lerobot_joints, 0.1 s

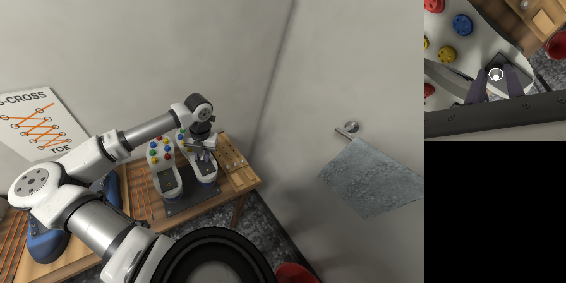R joints -71 93 79 127 81 97 134, 614 49 174, 0 0 -100, -19 -98 0, 30. Torso joints 657. Base. Camera 251 2 638, 70 1 -72, 2 -100 0
{"j1.pos": -70.9, "j2.pos": 92.6, "j3.pos": 79.3, "j4.pos": 127.0, "j5.pos": 81.3, "j6.pos": 97.0, "j7.pos": 134.0, "grip.pos": 28, "t1.pos": 656.9, "forward.pos": 0.0, "left.pos": 0.0, "turn_left.pos": 0.0}

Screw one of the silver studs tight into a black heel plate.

{"j1.pos": -71.2, "j2.pos": 94.5, "j3.pos": 80.2, "j4.pos": 127.0, "j5.pos": 80.4, "j6.pos": 95.2, "j7.pos": 107.6, "grip.pos": 28, "t1.pos": 656.9, "forward.pos": -0.2, "left.pos": 0.0, "turn_left.pos": 0.0}
